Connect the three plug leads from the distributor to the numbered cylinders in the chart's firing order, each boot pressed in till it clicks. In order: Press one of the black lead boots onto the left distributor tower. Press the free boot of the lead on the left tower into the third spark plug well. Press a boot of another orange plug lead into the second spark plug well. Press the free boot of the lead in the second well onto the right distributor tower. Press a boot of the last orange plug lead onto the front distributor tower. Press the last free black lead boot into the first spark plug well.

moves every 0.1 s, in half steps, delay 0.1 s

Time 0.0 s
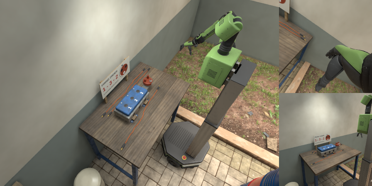C552 R625788613500600500421500561096t515488623i521606624m504606625r487607622e686681582

hold
Rm500498500
Ri498500500m500481499r500489501
Ri496500500m500456485r500458494
Ri495500500m502446462r502437467
Rm502460457r503451448
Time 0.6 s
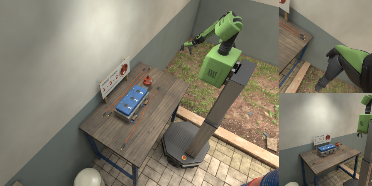C552 R625788613500600500421500561080t515488623i517606624m504560608r488561612e686681582

Ri498500500m502484470r502480458
Rr501497480
Rm500499494r500499493
Rt500501500i500499500m500500496r500500495
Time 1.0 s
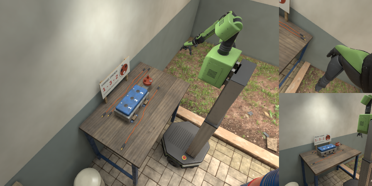C552 R625788613500600500421500561071t515488623i515605624m506544577r490540569e686681582

R499494504506502500500t500509501i500491501m500500497
R496486509514504501500t500514501i500488501
R495476513523506502500t500514499i500485495
R494466515529508503500t500512493i500486489
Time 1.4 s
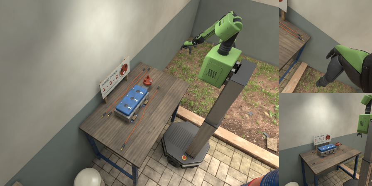C552 R625785615499600509422494562051t515501624i515591624m506544575r490540566e689682581

R495458517533512502500t500513485i500487483
R497454518533514502500t501510485i501489488
R500450517532516500500t501511489i501490494
R502444516530518499500t500506497i500501500
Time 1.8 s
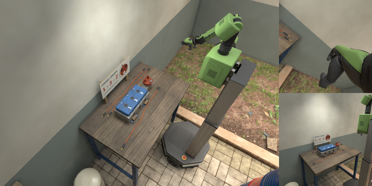C552 R624776620501595533429478566027t516516608i516574608m506544575r490540566e696687578

R505440515530520499500t500508497i501495498m500500498r500500499
R508434512531522497500t500503500i500496500m500500499r501500500
R513430511529524496500t501502499i501495500m500500501r500500501
R515426510527524498500m500500501r500500501e520536487
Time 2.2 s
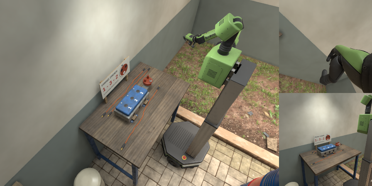C552 R626762623509585551439464571019t516523606i517570608m506544574r490540566e702693574

R515422510525526497500t500502500i500499500e515536489
R519416507522528498500t500507498i501491497m500500498r500500498e513548490
R522412504522530500500t500501500i500499500m500499500r500500499e507554488
R526408504520532499500i500502501m500500501e496548494
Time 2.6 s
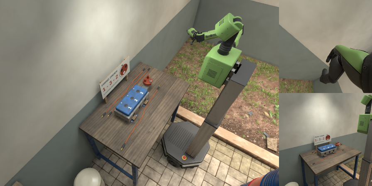C552 R630745625521576561453453575012t517527605i518565606m506543573r490540565e705703571

R529406503517532500500m500500501r500500501e489538500
R530408499514532501500
R529418496510528502500
R526434495507522503500
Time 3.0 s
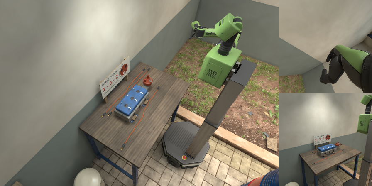C552 R637726625535570562471445578016t517525606i517569608m506543574r490540566e702712572

R516458498504514501500
R509480499502506501500
hold
hold
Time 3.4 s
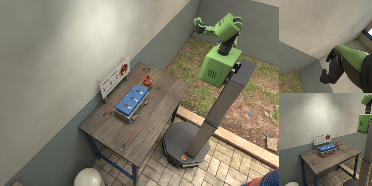C552 R639721624538570561477444579016t517525606i517569608m506543574r490540566e700713572

hold
R500500500500500500500 B496500504
B484500515
B469499530
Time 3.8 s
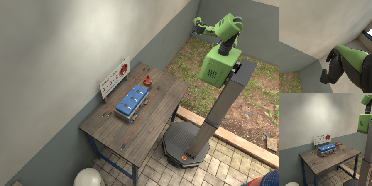C552 R638721623537570561475444579016t517525606i517569608m506543574r490540566e700713572

B455498544
R508494490 B446497552
B441497555
B442497554
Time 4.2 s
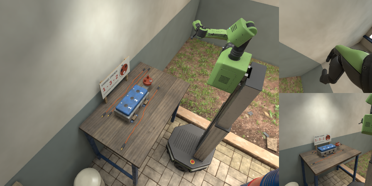C552 R633720608528569566464443574016t517525606i517569608m506543574r490540566e701713567

R497502503 B448498548
B459499539
R495502502 B472499526
R495502502 B488500513
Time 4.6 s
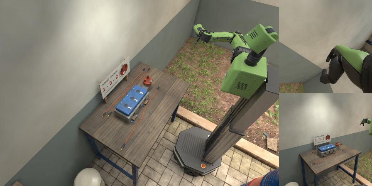C552 R631720595519570569456443569016t517525606i517569608m506543574r490540566e703713563

B500500509
B507500518
B510500533
B513500547
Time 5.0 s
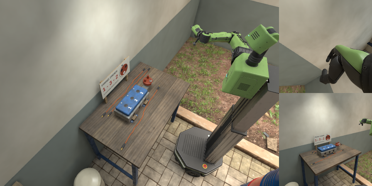C552 R620721593516570570452444567016t517525606i517569608m506543574r490540566e695713564

B516501558
R497498497 B519501567
B520501572
B521501576
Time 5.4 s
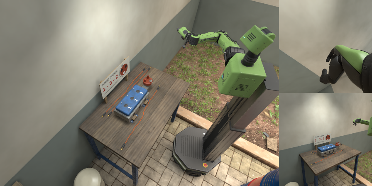C552 R585721581503570572440444557016t517525606i517569608m506543574r490540566e664713566

B522501578
B521501577
B520501572
B518501565
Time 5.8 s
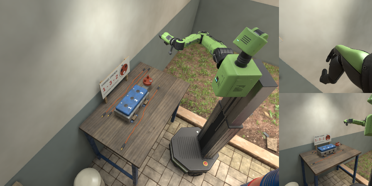C552 R547721559487570571429444543016t517525606i517569608m506543574r490540566e627713562

B516501555
B512501544
B509500531
B505500516
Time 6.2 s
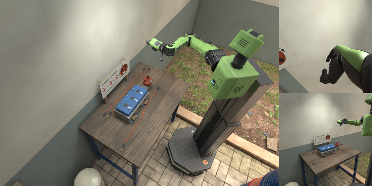C552 R526721541478570568424444533016t517525606i517569608m506543574r490540566e606713555

R506500502
hold
hold
hold
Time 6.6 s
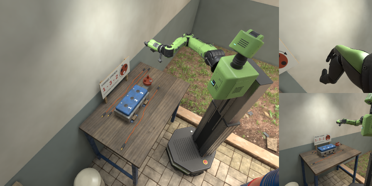C552 R526721541477569568424443532016t517525606i517569608m506543574r490540566e604712555

hold
hold
R500506500e500506500
R502516501e500516500
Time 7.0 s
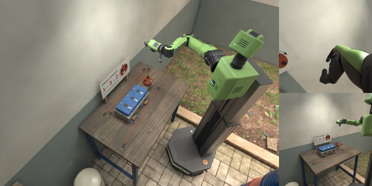C552 R526721540477570568424443532016t517525606i517569608m506543574r490540566e604713555

R502528501e500528500
R500538500e500538500
R498546499e502540501
R498552499e504538501
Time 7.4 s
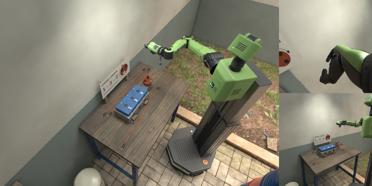C552 R526729541477570568424443532016t517525606i517569608m506543574r490540566e605719555

R501548498e502540501
R501546498e500544500
R499542497e498546499
R499544497e500546500
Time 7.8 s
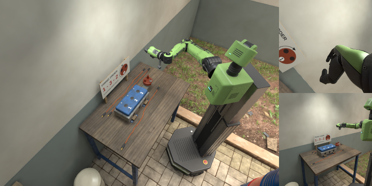C552 R526739541477570568424444532016t517525606i517569608m506543574r490540566e605728555

R501544498e500546500
R500546500e500544500
R500546500e500544500
R500544500e500546500
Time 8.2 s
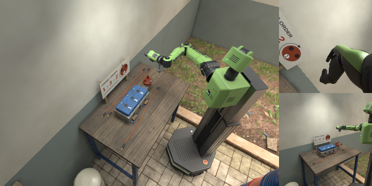C552 R526749541477570568424444532016t517525606i517569608m506543574r490540566e605738555

R501544498e500546500
R499546497e500546500
R499544497e500546500
R500544500e500544500
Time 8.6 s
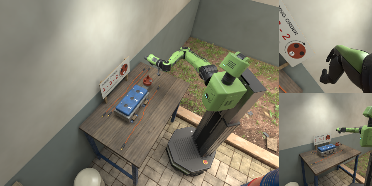C552 R526759541477570568424444532016t517525606i517569608m506543574r490540566e605748555

R500544500e500544500
R500542500e498546499
R501532498e497550497
R501522498e497538497
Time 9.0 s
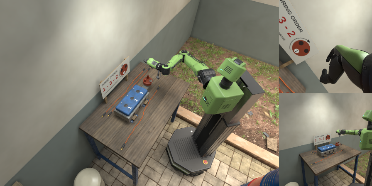C552 R526767541477570568424443532016t517525606i517569608m506543574r490540566e605758555

Re498518499
hold
hold
hold
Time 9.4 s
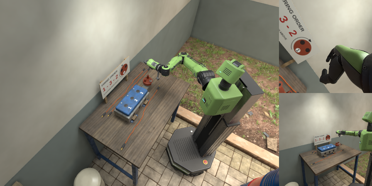C552 R526768540477570568424443532016t517525606i517569608m506543574r490540566e604760555

hold
R492514520500506496500
R484530541498514488500
R478544560496518483500
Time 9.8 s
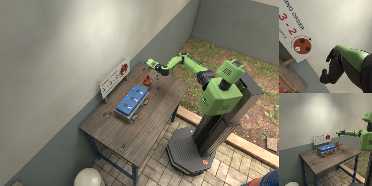C552 R525771545483571569424447536016t517525606i517569608m506543574r490540566e604762554

R475554570495520481500
R474560576495520479500
R477562579494518478500
R479562580493516480500
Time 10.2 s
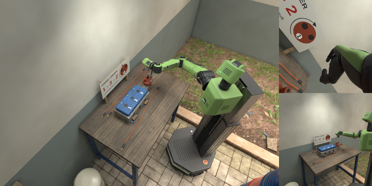C552 R520784560504575566423461549016t517525606i517569608m506543574r490540566e602771550

R480564578493514480500
R483566577493512480500
R485568576492510482500
R487568577492508482500
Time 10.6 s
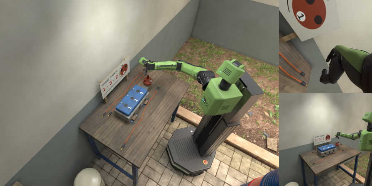C552 R518798577521577560423476559016t517525606i517569608m506543574r490540566e599777546

R490570575492504482500
R493574572491500484500
R497576568493498484500
R503580563495492485500
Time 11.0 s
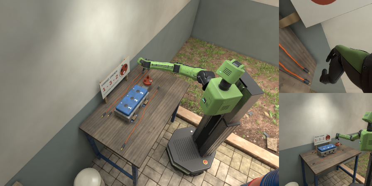C552 R517813592533577554422490562016t517525606i517569608m506543574r490540566e594780541

R506584556495488485500
R510584547496486488500
R511582537497486492500
R511570526497490497500
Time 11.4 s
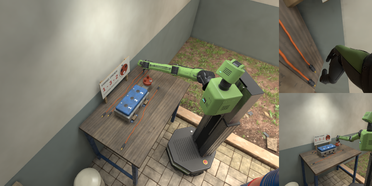C552 R519831602535576554416500555016t517525606i517569608m506543574r490540566e591783538

R509552514495496502500
R503528508
R501510503
hold
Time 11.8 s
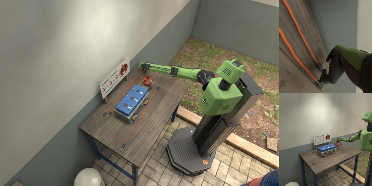C552 R520838604534578553415500553016t517525606i517569608m506543574r490540566e590784536

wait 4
R501498498
hold
hold
hold
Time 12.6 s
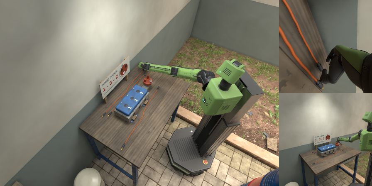C552 R520838604534578553415500553016t517525606i517569608m506543574r490540566e590784536

R502516505497500501500
R506530511497500503500
R506534511497500503500
R503526508497500503500
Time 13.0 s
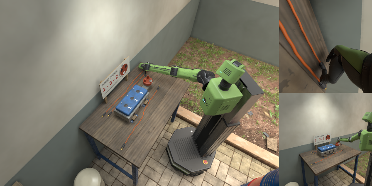C552 R521843606533579552415500553016t517525606i517569608m506543574r490540566e589784535

R502518505497500503500
R501512503
hold
hold
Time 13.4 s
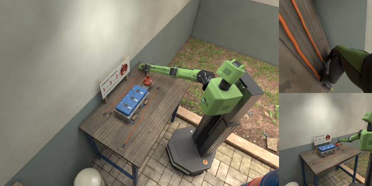C552 R521845606532580550415500553016t517524606i517569608m506543574r490540566e587784534

hold
Rt501505500i500495500
hold
Ri501495500
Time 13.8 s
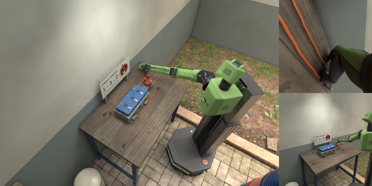C552 R521845606532580550415500553012t517527606i517566608m506543574r490540566e587784534

Rt501503500i501495500
Ri501495500
Rt501503500i501495500
Rt501504500i500495500
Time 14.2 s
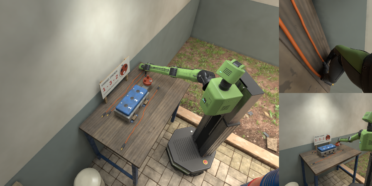C552 R521845606531580550415500553007t517529607i518561608m506543574r490540566e587784534

Rt501504500i500495500
Rt501502500i499500500
Rt502509496i502491496m500500499r500500499
Rt503519490i504483490m500500497r500500497
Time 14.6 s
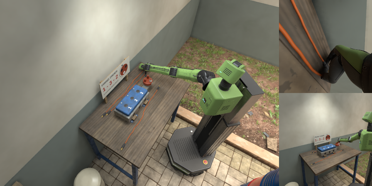C552 R521845606531580551415500553004t517532606i518559608m506543574r490540566e587784534

Rt504524485i505477484m500500497
Rt503524485m500500497r500500497
Rm500500497r500500497
Rt503524484i505477483m500500497
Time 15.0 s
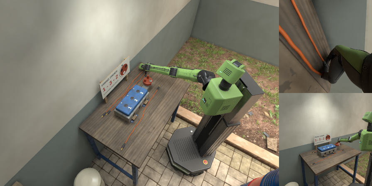C552 R521845606531580551415499553003t517533607i519559608m506543570r490540562e587784534

Ri505476483m500500497r500500497
hold
R502490501503502499500t503524484m500500497r500501497
R499462502508502497500
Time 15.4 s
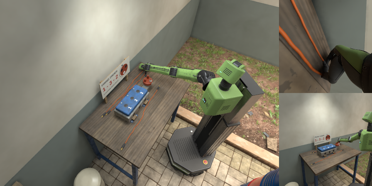C552 R521845606532580551416500554002t517534606i519558609m506543566r490541559e588784534

R494440509511500504500t503523485i505477483m500500497r500501498
R493442519514496518500t503519489i504480487m500500497r500501498
R487456521512490529500t502515492i503484490r500501498
R483472517509484532500t502513493i503485492m500501498
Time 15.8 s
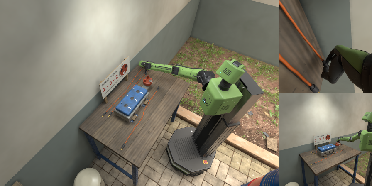C552 R519834610521578559415486550002t517534607i518558609m506543563r490542556e595782541

R480480507505480532500t501512494i502486493m500502499r500501499
R479484498501476530500t502513493i503485492
R480486490497474529500t502512494i501487492
R482486484492474527500m500500501
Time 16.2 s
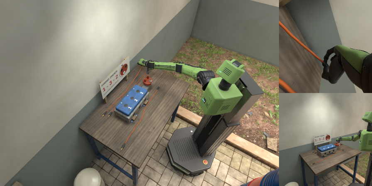C552 R513830610494579561413466536003t516534606i520558609m506545562r490543555e604779546

R482484480488474525500r500500501
R482484474484474524500
R484484470483474521500
R486482469479474520500
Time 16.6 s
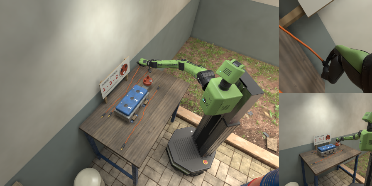C552 R509827605470582549414454523003t517533607i518558609m506545563r490543556e609775551

R488480465478474517500
R489476463476474516500
R492476460473474513500
R495474459472474511500
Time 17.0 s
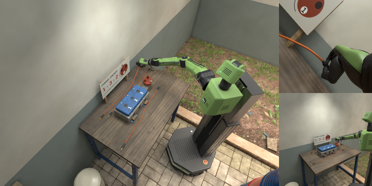C552 R505822596452584527416447516003t517533607i518558609m506545563r490543556e611769554

R495474457471476508500
R498474456470476505500
R501470453471476504500
R504468452470478501500
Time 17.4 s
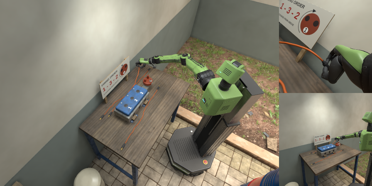C552 R504817586446584500417446512003t517533607i518558609m506545563r490543556e612763556

R506468451468478498500
R506470451468478498500
R506468451467478496500
R509466450469478492500
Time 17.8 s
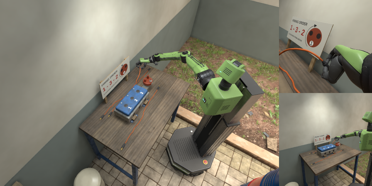C552 R506810574449582473414450511003t517533607i518558609m506545563r490543556e611757557

R513466449469478490500
R513464449470480488500
R516466448469482486500
R516464448469480486500
